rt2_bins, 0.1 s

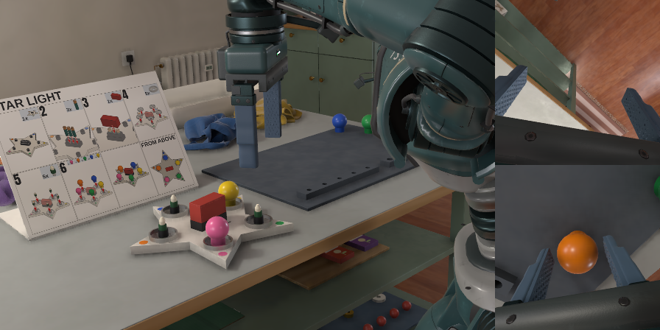R 182 -740 43, 0 0 -100, 24 -97 -1, 58. L 268 318 329, 0 0 -100, 0 100 0, 110. Base. Camera 71 1070 562, 26 -91 -32, -96 -26 -5

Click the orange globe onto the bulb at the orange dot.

0 128 128 127 128 128 128 120 128 128 128 128 128 128 0 128 128 128
